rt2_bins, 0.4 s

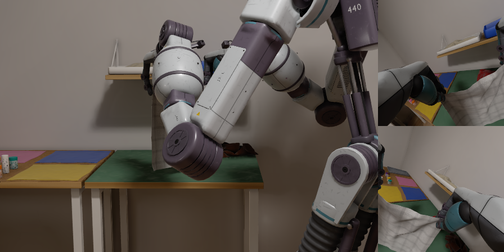R 532 -50 1064, 33 4 -94, 93 -19 31, 0, tips 21 48 154, 32 63 155, 6 60 155. L 568 174 1067, 30 -15 -94, -94 13 -32, 0, tips 20 -51 154, 30 -65 156, 5 -62 155. Base. Camera -784 1398 1202, 69 -71 -14, -72 -70 -1

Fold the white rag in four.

0 135 125 107 128 128 128 255 128 128 128 128 128 128 128 128 128 136 128 108 128 128 128 255 128 128 128 128 128 128 128 128 128 128 128 128
